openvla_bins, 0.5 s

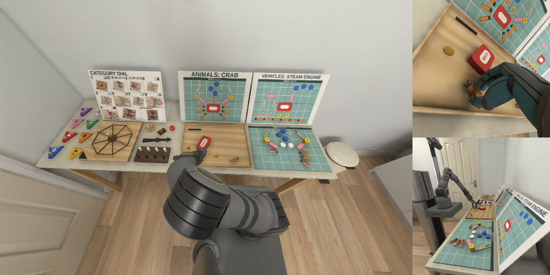R -33 115 744, 0 56 83, 48 -73 49, 23, tips 13 22 104, 18 57 105, 3 57 105. Base. Camera 700, 0 -56 -83

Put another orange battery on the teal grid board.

128 128 128 128 128 128 53 128 131 128 128 125 128 128 125 128 128 128 128
